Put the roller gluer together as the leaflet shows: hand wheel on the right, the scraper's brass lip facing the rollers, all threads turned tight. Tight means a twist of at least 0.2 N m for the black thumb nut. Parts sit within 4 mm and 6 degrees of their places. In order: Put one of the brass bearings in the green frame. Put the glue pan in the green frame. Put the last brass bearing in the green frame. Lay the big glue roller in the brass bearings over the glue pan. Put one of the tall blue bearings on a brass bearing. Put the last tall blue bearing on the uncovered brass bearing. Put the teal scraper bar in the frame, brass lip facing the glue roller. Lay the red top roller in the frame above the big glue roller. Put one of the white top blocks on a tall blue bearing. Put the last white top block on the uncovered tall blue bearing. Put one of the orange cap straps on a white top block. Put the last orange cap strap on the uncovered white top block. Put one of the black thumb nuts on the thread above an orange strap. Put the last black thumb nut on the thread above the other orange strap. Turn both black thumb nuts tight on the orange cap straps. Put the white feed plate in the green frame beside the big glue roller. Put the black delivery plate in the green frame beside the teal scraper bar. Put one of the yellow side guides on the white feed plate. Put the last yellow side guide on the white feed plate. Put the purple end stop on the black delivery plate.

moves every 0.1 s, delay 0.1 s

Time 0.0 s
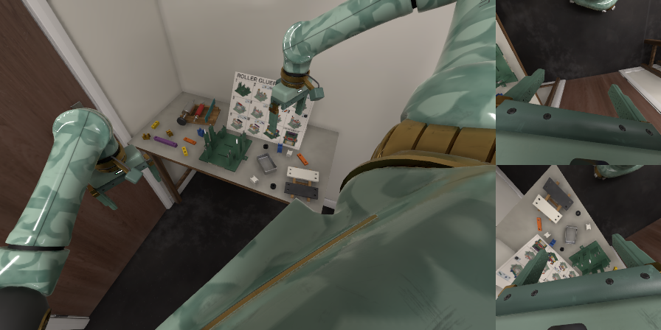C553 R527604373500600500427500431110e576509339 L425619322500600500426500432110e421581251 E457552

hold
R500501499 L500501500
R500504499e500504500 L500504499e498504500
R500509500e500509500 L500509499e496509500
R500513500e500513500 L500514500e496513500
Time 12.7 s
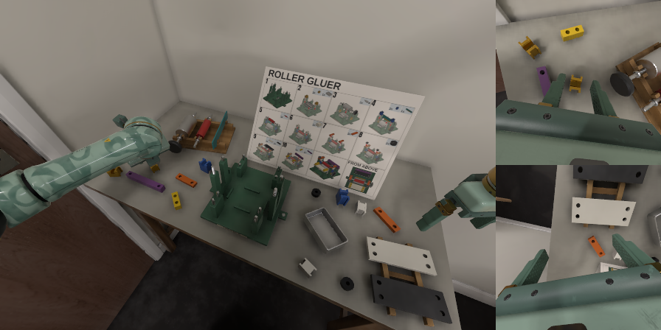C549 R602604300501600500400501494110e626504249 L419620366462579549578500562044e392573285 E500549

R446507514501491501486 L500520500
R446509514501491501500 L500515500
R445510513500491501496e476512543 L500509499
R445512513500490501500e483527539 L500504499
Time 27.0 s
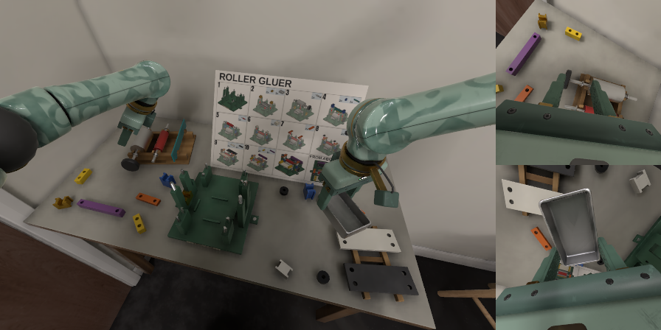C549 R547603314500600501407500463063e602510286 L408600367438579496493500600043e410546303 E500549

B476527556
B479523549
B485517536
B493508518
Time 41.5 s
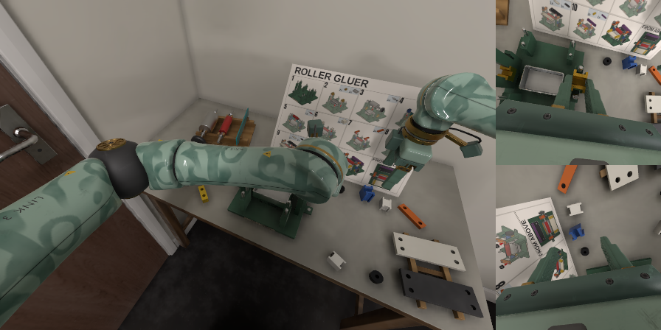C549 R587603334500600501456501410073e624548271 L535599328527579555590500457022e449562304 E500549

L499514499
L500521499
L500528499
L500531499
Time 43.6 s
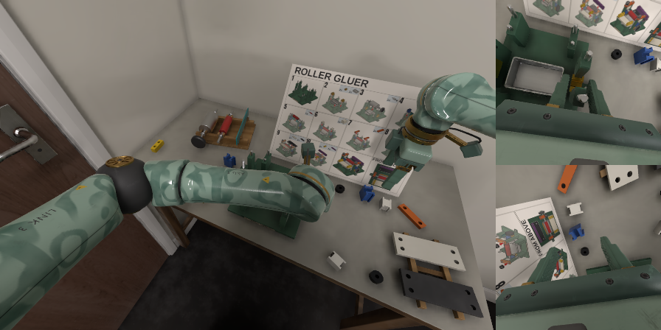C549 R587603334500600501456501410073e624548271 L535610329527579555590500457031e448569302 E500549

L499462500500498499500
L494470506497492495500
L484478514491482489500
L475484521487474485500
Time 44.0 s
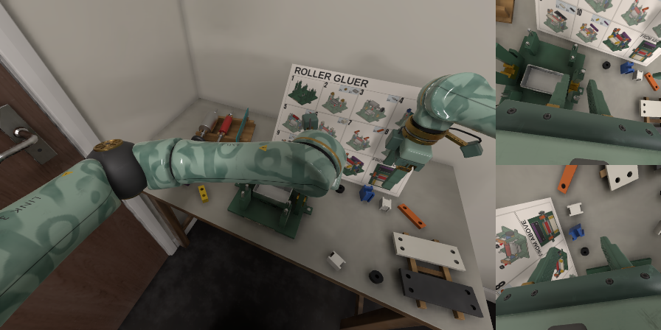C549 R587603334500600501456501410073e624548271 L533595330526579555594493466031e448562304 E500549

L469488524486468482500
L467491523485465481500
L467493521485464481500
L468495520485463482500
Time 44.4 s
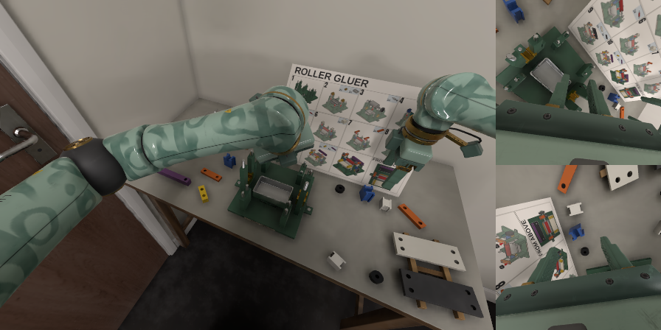C549 R587603334500600501456501410073e624548271 L519590341524584548592464518031e438562305 E500549

L468495518485462483500
L468496516486462485500
L468497515487462485500
L468498514487461485500
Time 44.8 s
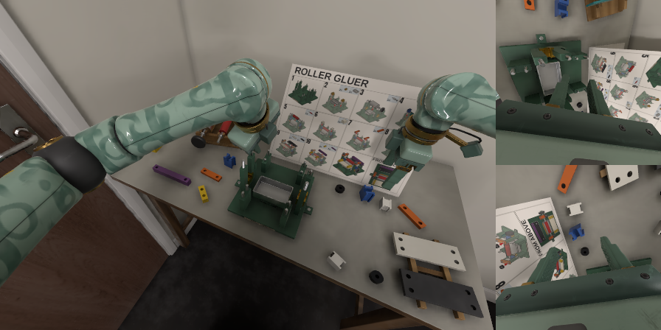C549 R587603334500600501456501410073e624548271 L505588349520589541554455571031e429561305 E500549

L469498512487461486500
L469498511487460487500
L468499510487460488500e486495498
L468500509488460489500
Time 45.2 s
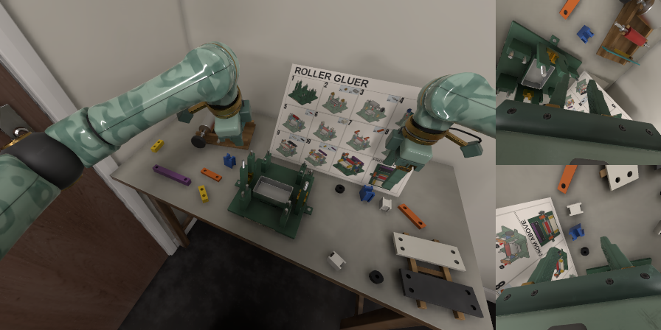C549 R587603334500600501456501410073e624548271 L491588354517593534493467594031e421558304 E500549

L468501508489459490500
R500500499 L468501508489459491500
L467502507489459491500
L466502506490458492500
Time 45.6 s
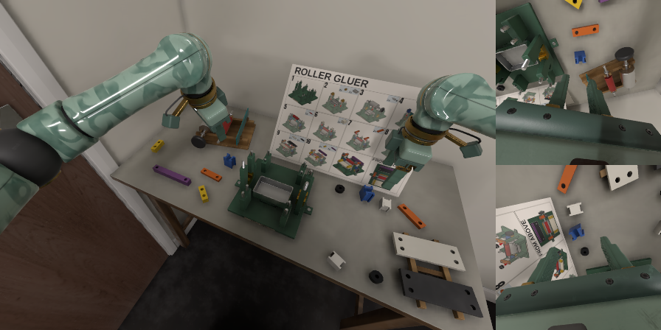C549 R587603334500600501456501410073e624548271 L477589358512596526434488574031e414556303 E500549

L466503504490458493500
L466504503491458494500
L465504502491458495500
L465505501491458496500
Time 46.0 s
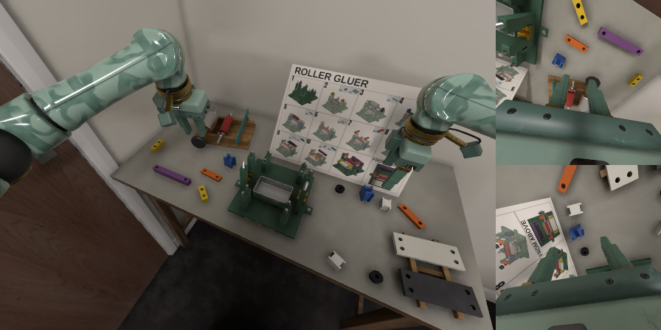C549 R587603334500600501456501410073e624548271 L462590360508598518402505519031e407552301 E500549

L464506500492457497500
L463508497493457498500
L462510495493457498500
L461512493493457499500e483500490
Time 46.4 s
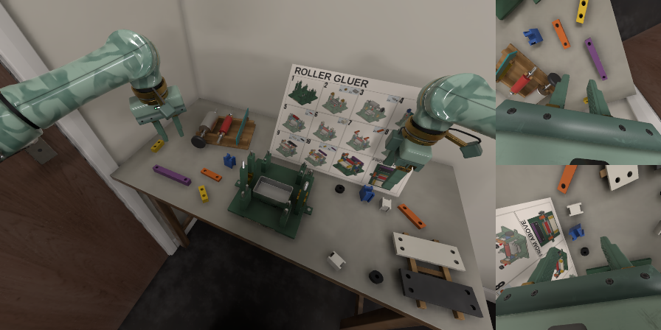C549 R587603334500600501456501410073e624548271 L445594360504599510411508455031e400548299 E500549

L460516491493458500500
L465518490495462501500
L475518491496470501500
L486514493497481501500
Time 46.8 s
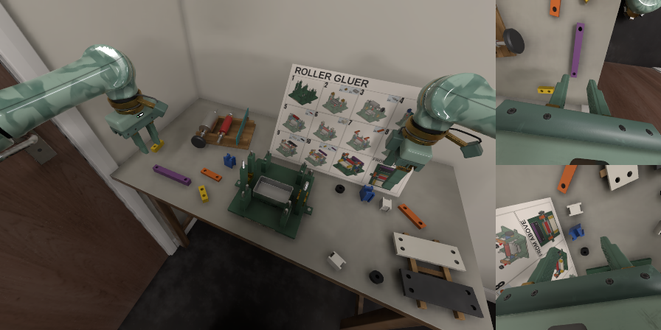C549 R587603334500600501456501410073e624548271 L430601356501600502453502412031e392548294 E500549

hold
L499500499
hold
hold
B501500496
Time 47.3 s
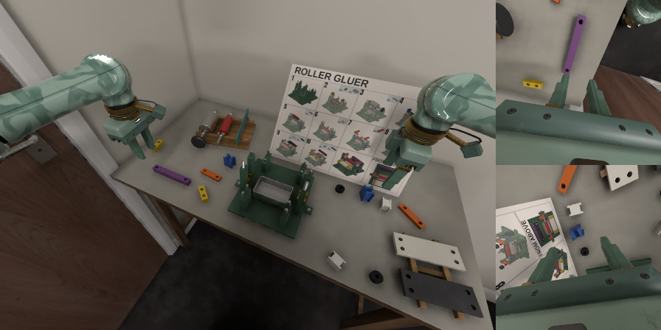C549 R587603334500600501456501410073e624548271 L427604355500600500464500407031e391549293 E500549

B502499485
B505498470
B508498456
B509497444
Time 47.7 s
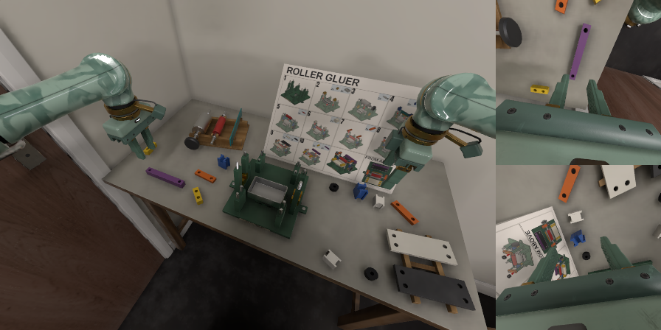C549 R587603334500600501456501410073e624548271 L427604355500600500463500407031e391549293 E500549

B510496436
L501499499 B511496432
B512496432
B511496435
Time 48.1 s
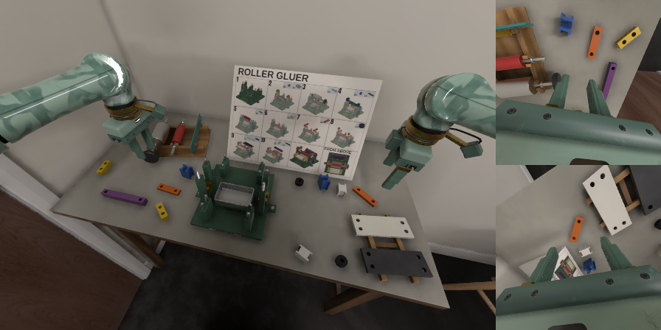C549 R587603334500600501456501410073e624548271 L427604355500600500463500407031e391549293 E500549

B509497443
B507497454
B505498468
B503499484
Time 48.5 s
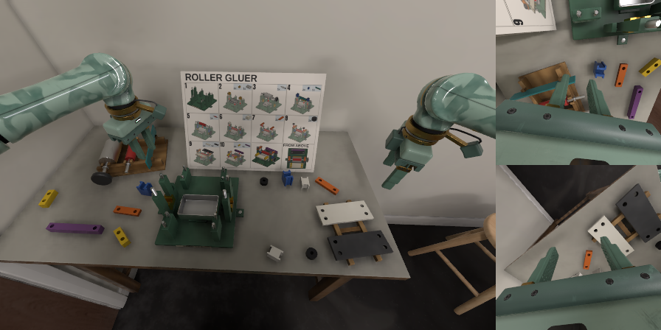C549 R587603334499600501456501410073e624548271 L427604355500600500463500407031e391549293 E500549

hold
hold
hold
hold
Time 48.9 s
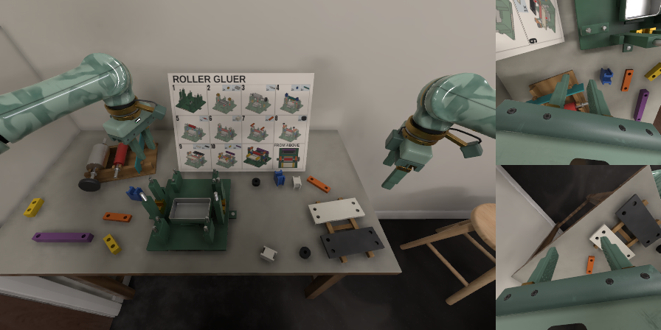C549 R587603334500600501456501410073e624548271 L427604355500600500463500407031e391549293 E500549

hold
hold
R481499504500506500500 L490498502501518500500
R461499510500512500497 L480496505502535501500
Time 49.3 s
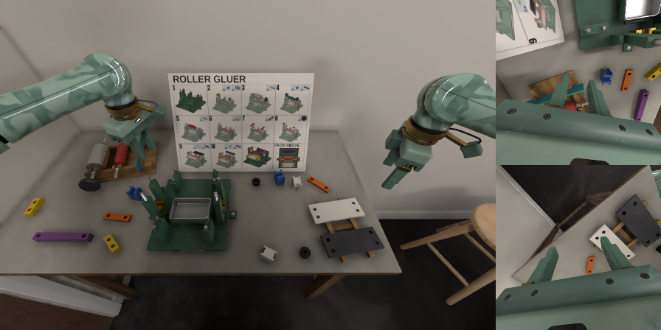C549 R587603334500600501456501410073e624548271 L427604355500600500463500407031e391549293 E500549

R447501513500517500500 L476497506502541501500
R442504514500521500485 L477498506502541501500
R441506515500524500500 L480498505502542502500
R440508515500525500489 L481498504503542503503
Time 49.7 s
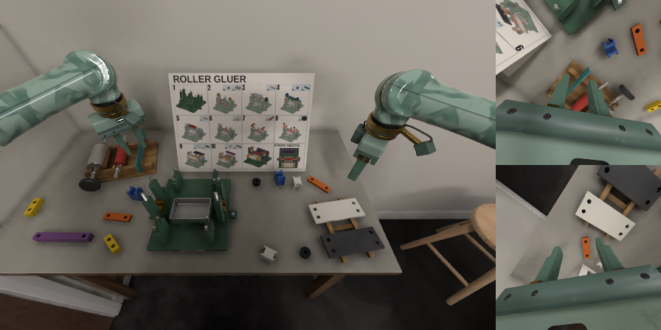C549 R566604340500600501435500424055e613548284 L418602358500600503418502442031e388551290 E500549

R440510515501525500500 L481499504503542503500
R441512514501524500500 L482500505502542504506
R444515514501522501500 L482500505502542504500
R450517513501519501500 L483500504502542504507
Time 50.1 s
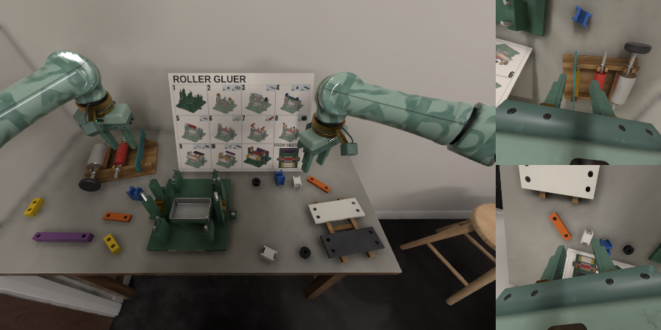C549 R540609347501600501412501453044e594549299 L410602360498600508400498503040e386553288 E500549

R464518509501514500500 L483500504502542505500
R479517505501509500500 L483500504501541506506
R492511502500504501500 L484500504501541506500
L484501504502542506506
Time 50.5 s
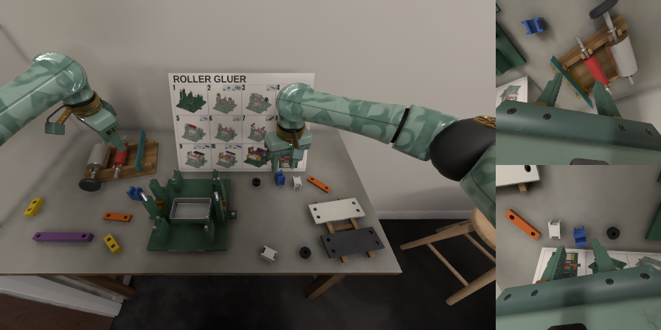C549 R523616351501600501404501474044e578553304 L402603362497599512422491562053e385555286 E500549

R500500499 L483501504502542506500
L483501504501541507507
L483501505501541508500
L484501505501541508500
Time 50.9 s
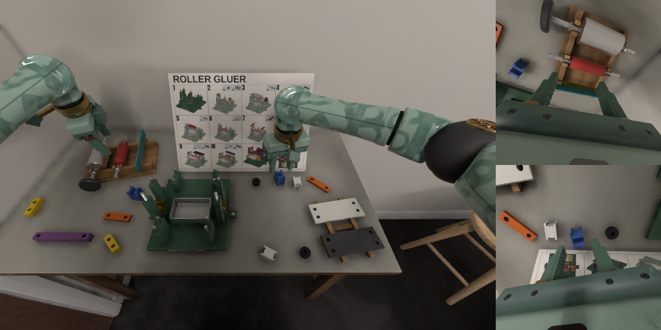C549 R523617351500600501403500475044e577554304 L394603364497599516475484596066e384557285 E500549

L483502504501541508500
L482503504501542508500
L482503505501541509500
L482504505501541509500
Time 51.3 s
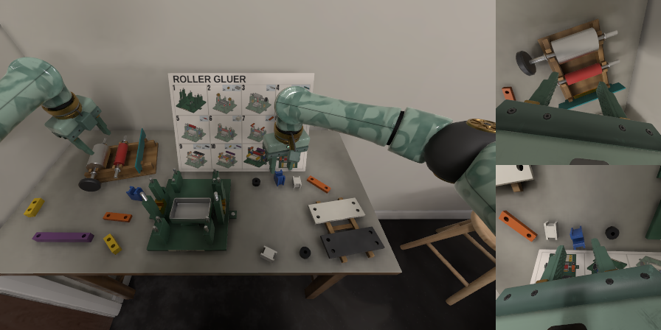C549 R523617351500600501403500475044e577554304 L387604367496598519539484591066e384558284 E500549

L481506505501541510500
L481508505501540510500
L485511504501538510500
L489512503501533509500
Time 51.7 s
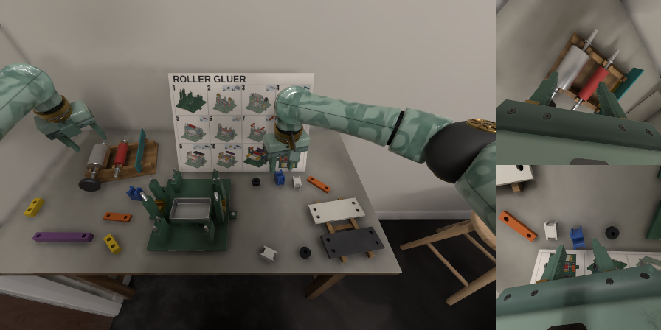C549 R523617351500600501403500475044e578554304 L378607369495597523586492551066e384560284 E500549

L494508502501519505500
L498502500500506502500
hold
hold
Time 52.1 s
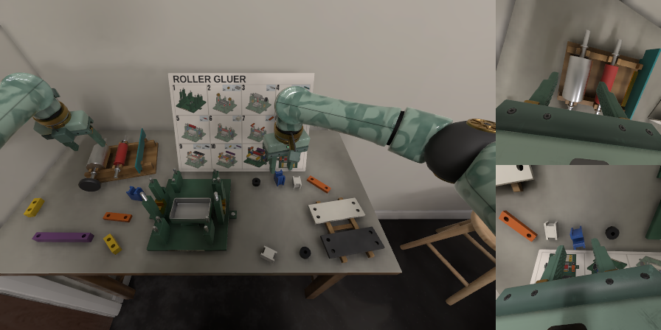C549 R523617351500600501403500475044e578554304 L375611370495597526598500522066e385561284 E500549

R501507499500501500500 L501500498500500499500
R501514499 L502502497
R500516500501501500500 L501512497
R500515500 L501522499
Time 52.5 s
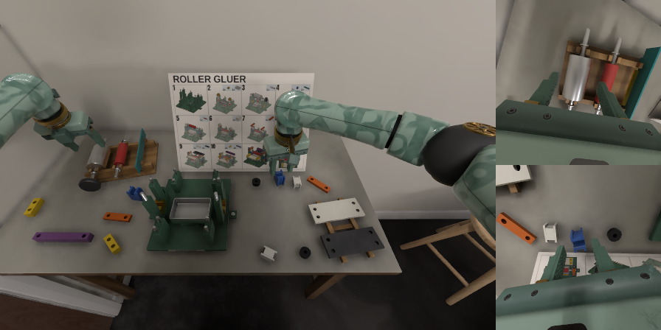C549 R523621351500600500403500475044e577555304 L375611370495597525598499522066e384561283 E500549

R501512500 L500526500
R500507500 L500525500
R500504499 L500518499
R500502499500500500460 L501511499
